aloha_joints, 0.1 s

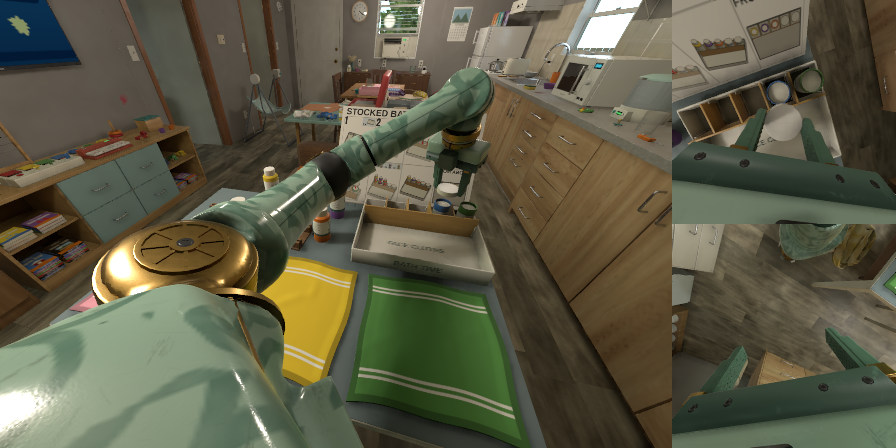R joints 141 62 -101 117 -109 129 -170, 400 -286 238, 0 0 -100, 0 100 0, 110. L joints 86 46 -46 76 111 -135 -97, 622 398 152, 25 6 -97, 27 -96 1, 49. Torso joints 256. Base. Head 62 38. Camera 142 76 433, 37 70 -61, 88 -47 0
[1.505, 0.802, -0.801, 1.331, 1.936, -2.350, -1.687, 0.44, 2.463, 1.082, -1.768, 2.047, -1.898, 2.252, -2.964, 1.00, 0.256, 0.000, 0.000, 0.000, 1.084, 0.662]

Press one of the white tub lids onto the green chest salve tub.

[1.504, 0.703, -0.778, 1.204, 1.811, -2.285, -1.805, 0.34, 2.462, 1.082, -1.768, 2.047, -1.897, 2.252, -2.964, 1.00, 0.256, 0.000, 0.000, 0.000, 1.083, 0.662]
